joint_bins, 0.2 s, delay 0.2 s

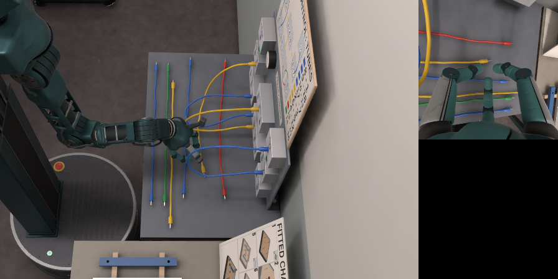R joints 16 2 124 35 -90 96, 490 -65 912, 49 -23 -84, -38 -92 3, 23, tips 0 -20 152, 17 10 152, -17 10 153. Torso joints 686. Base. Camera 426 -769 2428, 7 45 -89, 100 -3 6

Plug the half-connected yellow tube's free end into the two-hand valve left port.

122 128 122 120 133 131 41 128 128 128 128 128 128 128 128 128 128 128 128 128
